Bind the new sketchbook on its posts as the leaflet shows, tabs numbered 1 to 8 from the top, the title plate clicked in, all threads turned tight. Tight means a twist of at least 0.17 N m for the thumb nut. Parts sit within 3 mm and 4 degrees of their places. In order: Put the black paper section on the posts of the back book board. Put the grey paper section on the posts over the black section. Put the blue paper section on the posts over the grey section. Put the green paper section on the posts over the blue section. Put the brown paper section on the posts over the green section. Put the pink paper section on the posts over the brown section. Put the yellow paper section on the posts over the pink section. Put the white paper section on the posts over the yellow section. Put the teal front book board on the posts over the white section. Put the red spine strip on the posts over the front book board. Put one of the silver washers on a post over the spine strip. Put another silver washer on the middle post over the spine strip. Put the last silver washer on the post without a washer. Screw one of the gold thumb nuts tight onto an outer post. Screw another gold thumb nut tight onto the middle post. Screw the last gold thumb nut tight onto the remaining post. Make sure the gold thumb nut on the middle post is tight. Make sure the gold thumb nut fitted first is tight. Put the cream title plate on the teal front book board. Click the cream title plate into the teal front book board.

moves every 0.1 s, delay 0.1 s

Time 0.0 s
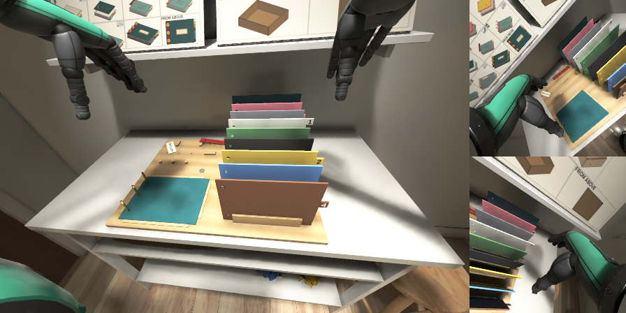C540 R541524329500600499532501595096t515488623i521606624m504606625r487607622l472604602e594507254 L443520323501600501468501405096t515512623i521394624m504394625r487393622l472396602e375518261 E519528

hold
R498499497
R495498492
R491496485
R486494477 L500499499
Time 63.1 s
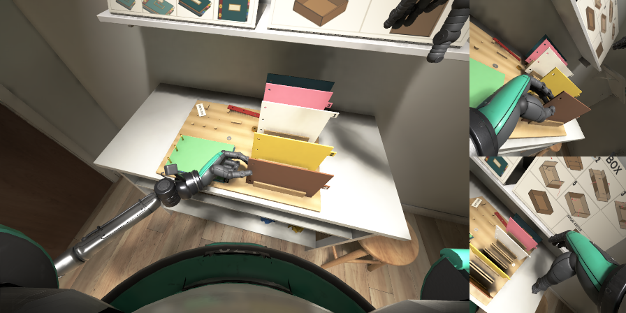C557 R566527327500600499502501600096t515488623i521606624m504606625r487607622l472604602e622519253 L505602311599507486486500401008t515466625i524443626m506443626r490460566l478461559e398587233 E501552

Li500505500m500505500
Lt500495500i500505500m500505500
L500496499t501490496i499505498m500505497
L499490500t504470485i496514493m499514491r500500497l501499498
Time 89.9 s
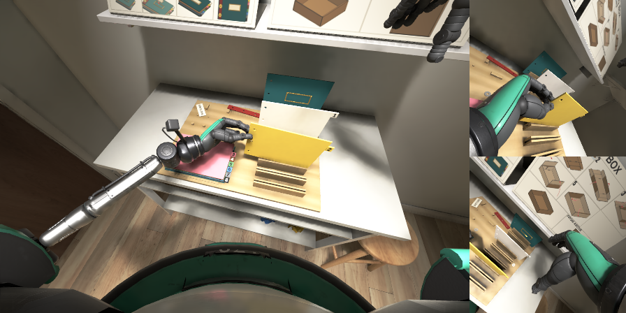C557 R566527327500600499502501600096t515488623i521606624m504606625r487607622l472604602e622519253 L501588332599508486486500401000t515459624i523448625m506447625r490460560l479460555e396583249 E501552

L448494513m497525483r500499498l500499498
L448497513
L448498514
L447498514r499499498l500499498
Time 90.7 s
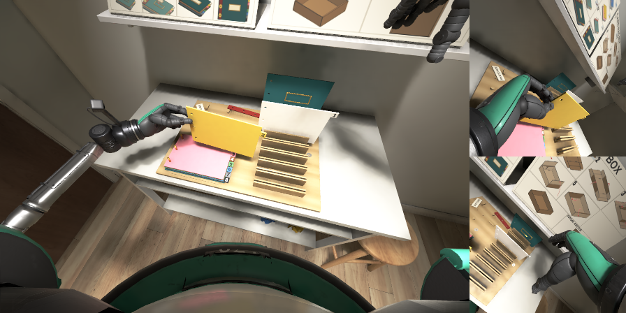C557 R566527327500600499502501600096t515488623i521606624m504606625r487607622l472604602e622519253 L457585343599507486486497401000t515459624i523448625m507447625r490458556l478458551e387576244 E501552

L487502504484500504500
L494502502481500504500
L495502502481500504500
L495503502482500504500
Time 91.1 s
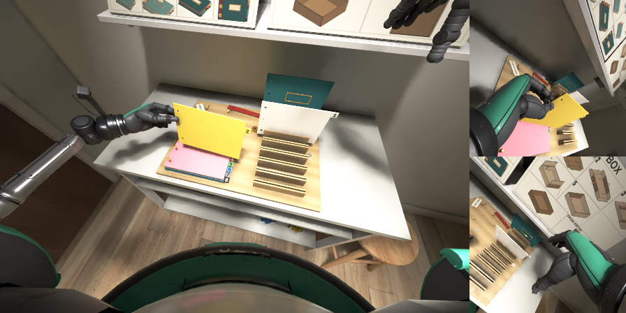C557 R566527327500600499502501600096t515488623i521606624m504606625r487607622l472604602e622519253 L451586345598508484487474404000t515459624i523448625m507447625r490457555l478458551e382568247 E501552

L494503502482500504500
L494504502481500504500
L494505502481500505500
L494507502482500505500
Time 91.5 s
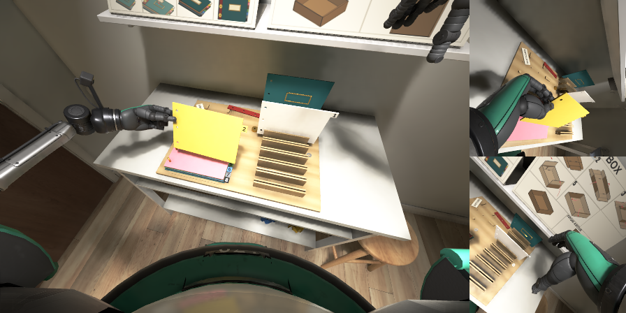C557 R566527327500600499502501600096t515488623i521606624m504606625r487607622l472604602e622519253 L449588346598509482489449415000t515459624i523448625m507447625r490457555l478458551e379561252 E501552

L494508502482500505500
L494509502481500504500
L495509502481500504500
L495510502482500504500
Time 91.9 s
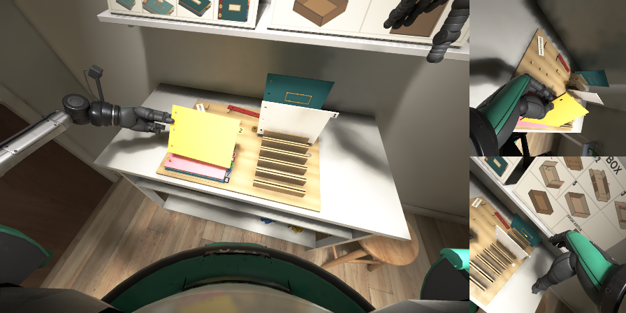C557 R566527327500600499502501600096t515488623i521606624m504606625r487607622l472604602e622519253 L446592346597510480493427432000t515459624i523448625m507447625r490457555l478458551e380560257 E501552

L495511502482500505500
L495512502482500504500
L495513502482500504500
L495514502482500504500
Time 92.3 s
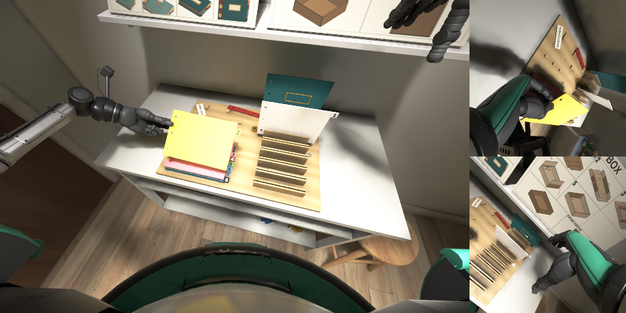C557 R566527327500600499502501600096t515488623i521606624m504606625r487607622l472604602e622519253 L444596347597509477498411454000t515459624i523448625m507447625r490457555l478458551e383560263 E501552

L496515502482500505500
L497517501482500504500
L497519501482500504500
L498519501483500504500
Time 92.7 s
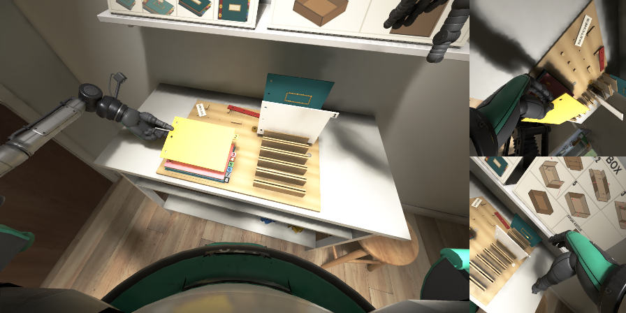C557 R566527327500600499502501600096t515488623i521606624m504606625r487607622l472604602e622519253 L442604348597508475503402479000t515459624i523448625m507447625r490457555l478458551e389562271 E501552

L499518501485500504500
L500514500489500503500t509454467i493527484
L501509500493500502500
hold
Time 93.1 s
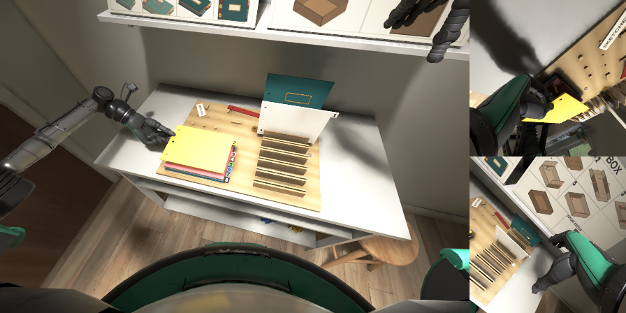C557 R566527327500600499502501600096t515488623i521606624m504606625r487607622l472604602e622519253 L442610348596508474507400497000t515459624i523448625m507447625r490457555l478458551e393563276 E501552

L500500499499500500500
hold
hold
L500500500
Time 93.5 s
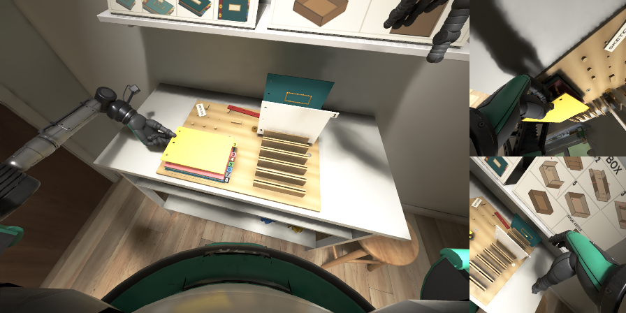C557 R566527327500600499502501600096t515488623i521606624m504606625r487607622l472604602e622519253 L442611348596508474508400500000t515459624i524448625m507447625r490457555l478458551e394563277 E501552

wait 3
L500501500500501500500
L500503500500502502500
L500502500502501507500
L500499500503500512500e490490497
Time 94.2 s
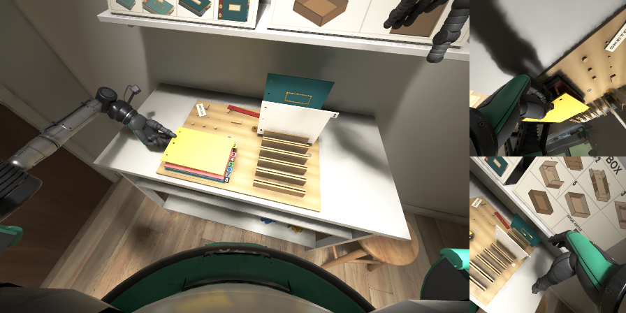C557 R566527327500600499502501600096t515488623i521606624m504606625r487607622l472604602e622519253 L442612348595510472511401500000t515459624i524448625m507447625r490457555l478458551e394563277 E501552

L500497499504500515500
L500497499504500517500
L501497500504500517500
L501498500504500517500
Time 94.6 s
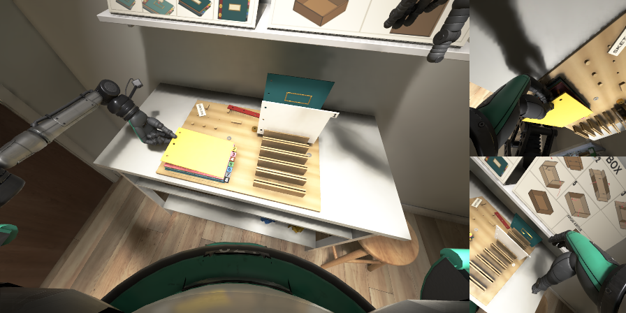C557 R566527327500600499502501600096t515488623i521606624m504606625r487607622l472604602e622519253 L442612348591533474533406494000t515459624i524448625m507447625r490457555l478458551e390558276 E501552

L501498500504500516500
L501498499504500515500
L501498499503500511500
L501499500501500507500t509456469i492529483m497527481
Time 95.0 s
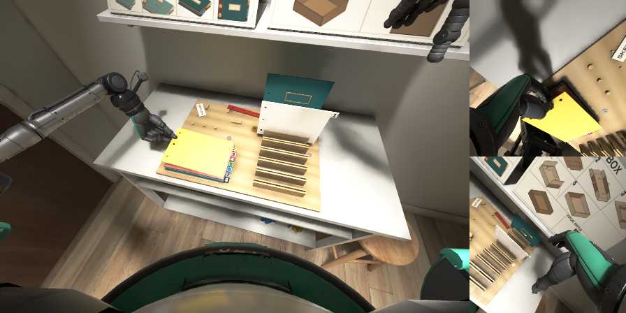C557 R566527327500600499502501600096t515488623i521606624m504606625r487607622l472604602e622519253 L442612348581554476553416489000t515458623i524447626m507446626r490457555l478458551e389555276 E501552

L500500500
hold
hold
hold
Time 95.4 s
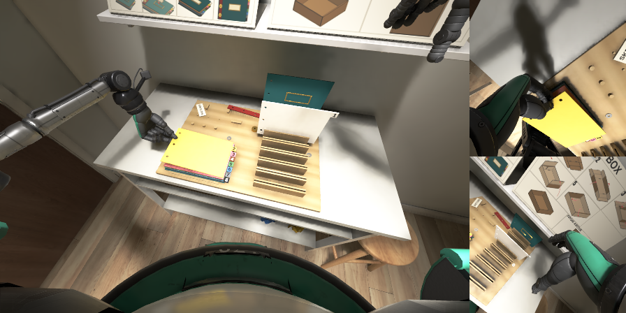C557 R566527327500600499502501600096t515488623i521606624m504606625r487607622l472604602e622519253 L442612348579556476556418489000t515458623i524447626m506446626r490457555l478458551e389555276 E501552

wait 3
L501500500500500501500
L501501500
L501503500500501501500
L500505500t509456470i492530482m497528480
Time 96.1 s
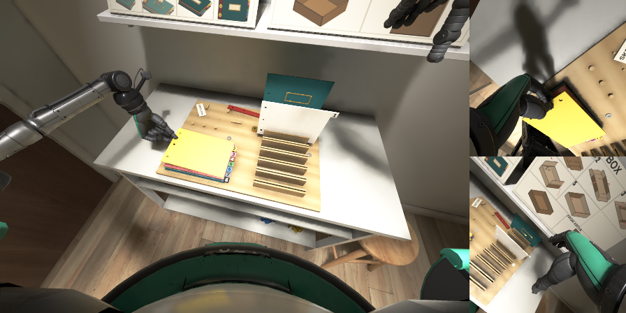C557 R566527327500600499502501600096t515488623i521606624m504606625r487607622l472604602e622519253 L442613348579557476556418489000t515458623i524447626m506446626r490457555l478458551e389555277 E501552

L500506499
L500505500
L500503500
hold
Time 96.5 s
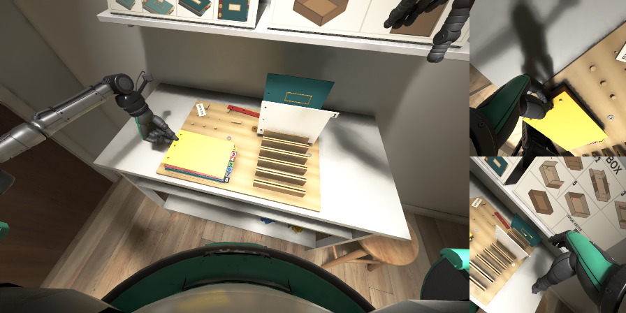C557 R566527327500600499502501600096t515488623i521606624m504606625r487607622l472604602e622519253 L442615348579557475556418489000t515458623i524447626m507446626r490457555l478458551e390556277 E501552

hold
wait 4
L499500500t505476488i496516492m498516491
L497499500t500499500i500501500m500501500
L494499501t500501500i501499500m499499500
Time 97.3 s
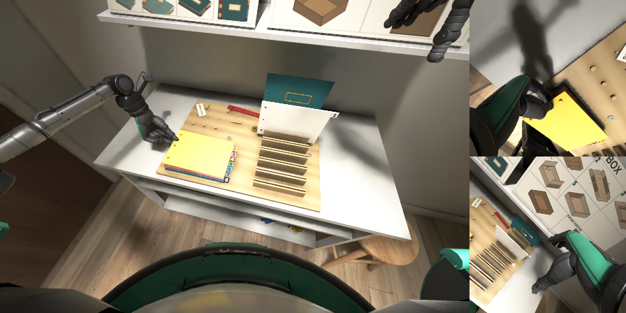C557 R566527327500600499502501600096t515488623i521606624m504606625r487607622l472604602e622519253 L442615348579557475556418489000t515459623i523446626m508445627r490457555l478458551e389556277 E501552

L490498502500500500500t500501500i501499500m499499500
L486493503t500500499i500499499m499499499
L486488504t500501499i499498499m500498499
L489486503t500507501i500492500m500492499r500502504l500501503
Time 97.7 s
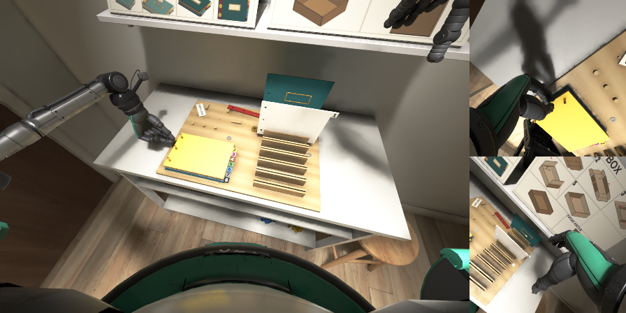C557 R566527327500600499502501600096t515488623i521606624m504606625r487607622l472604602e622519253 L437612349579556475556418489002t515461623i524444625m507443626r490457555l478458551e389555276 E501552

L492488502i500493500m500494499r500501503
L496492501t500506501i500496500r500502506l501502506
Li500499500l501501503
hold
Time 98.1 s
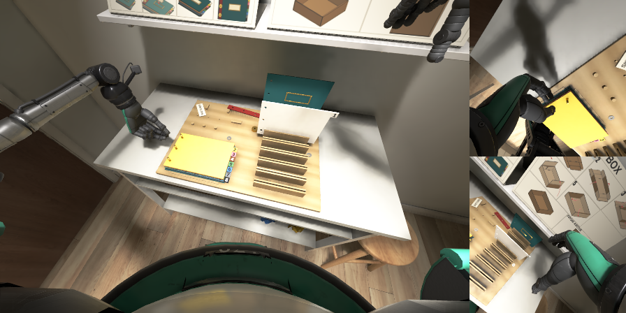C557 R566527327500600499502501600096t515488623i521606624m504606625r487607622l472604602e622519253 L435609349579557475556418489015t515468624i523438625m507437625r490459562l479461556e388553276 E501552

L500500500r500500502l500500502
Lr500500502
Lr500500502
Lr500500502l500500502
Lr500500502
Ll501500501
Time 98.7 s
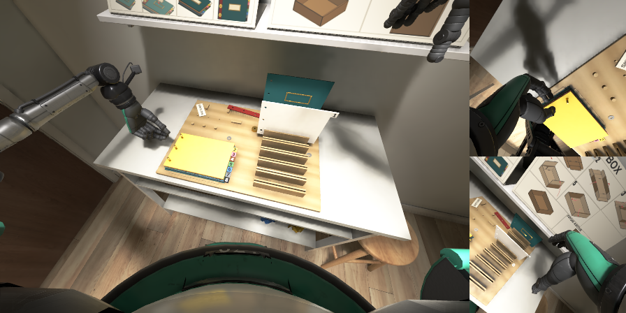C557 R566527327500600499502501600096t515488623i521606624m504606625r487607622l472604602e622519253 L435609349579557475556418489016t515468624i524437625m507437625r490459566l479461559e388553276 E501552

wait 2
L501498500502500499500
L503497500504501498500
L505494501508502496500
L508492502512503494500
